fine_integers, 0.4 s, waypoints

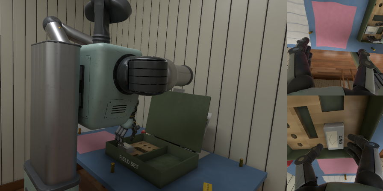R 353 181 885, 1 15 -99, -100 1 -1, 66, tips 0 -43 145, 23 41 147, 0 41 147, -23 41 147. L 330 452 1123, 0 0 -100, 0 -100 0, 126, tips 0 76 145, 23 -74 147, 0 -74 147, -23 -74 147. Base. Camera -320 -614 1266, 70 70 -11, 71 -70 7
35312,18056,88458,-21255,21516,1425,6568,0,-4258,14493,2303,4083,14671,0,4080,14671,-2303,4088,14674,33037,45204,112347,31394,2,-40,12610,0,7571,14487,2303,-7406,14655,0,-7406,14655,-2303,-7406,14655,0,0,0

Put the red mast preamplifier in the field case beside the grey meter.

35254,18095,92589,-21267,21532,1424,6603,0,-4338,14495,2303,4118,14672,0,4117,14673,-2303,4126,14676,33042,45206,112351,31390,2,-51,12610,0,7571,14488,2303,-7406,14655,0,-7406,14655,-2303,-7406,14655,9,7,1
